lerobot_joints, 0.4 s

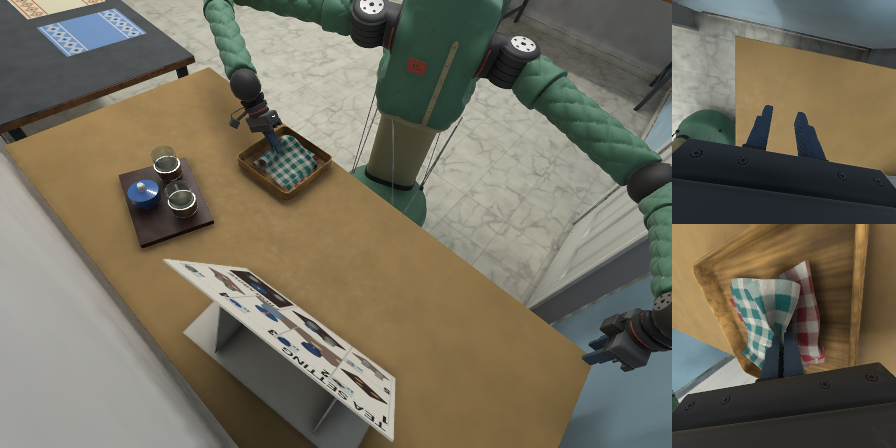R joints 69 91 -78 132 105 -53 52, 542 -375 842, 19 54 -82, -27 -78 -57, 3. L joints 83 52 -70 75 -98 102 -96, 906 511 949, 0 0 -100, 89 -45 0, 30. Torso joints 537. Base. Camera 1288 -20 1618, -57 -9 -81, -32 94 12
{"right_j1.pos": 68.7, "right_j2.pos": 90.9, "right_j3.pos": -78.1, "right_j4.pos": 131.5, "right_j5.pos": 104.5, "right_j6.pos": -53.2, "right_j7.pos": 52.0, "right_grip.pos": 3, "left_j1.pos": 83.1, "left_j2.pos": 52.3, "left_j3.pos": -69.8, "left_j4.pos": 74.6, "left_j5.pos": -98.3, "left_j6.pos": 102.4, "left_j7.pos": -96.1, "left_grip.pos": 27, "t1.pos": 537.4, "forward.pos": 0.0, "left.pos": 0.0, "turn_left.pos": 0.0}

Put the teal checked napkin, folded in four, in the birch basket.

{"right_j1.pos": 68.7, "right_j2.pos": 90.9, "right_j3.pos": -78.2, "right_j4.pos": 131.5, "right_j5.pos": 104.6, "right_j6.pos": -53.2, "right_j7.pos": 51.9, "right_grip.pos": 27, "left_j1.pos": 83.1, "left_j2.pos": 52.3, "left_j3.pos": -69.8, "left_j4.pos": 74.6, "left_j5.pos": -98.3, "left_j6.pos": 102.4, "left_j7.pos": -96.1, "left_grip.pos": 27, "t1.pos": 537.3, "forward.pos": 0.0, "left.pos": 0.0, "turn_left.pos": 0.0}
